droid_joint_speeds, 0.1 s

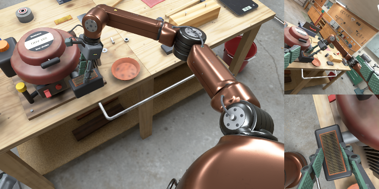R joints 44 69 -27 66 -91 83 -46, 643 -475 156, 26 26 -93, 70 -71 0, 43. L joints 55 45 -18 89 -55 63 -22, 574 46 500, 7 -99 -9, -90 -10 43, 138. Torso joints 482. Camera 228 101 1008, 15 -53 -84, -97 -24 -2

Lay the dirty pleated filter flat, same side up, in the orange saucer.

[-0.16, 0.32, 0.14, 0.29, 0.08, -0.01, 0.51, 0.72, 0.00, 0.00, 0.00, 0.00, 0.00, 0.00, 0.00, 0.00, 0.000]
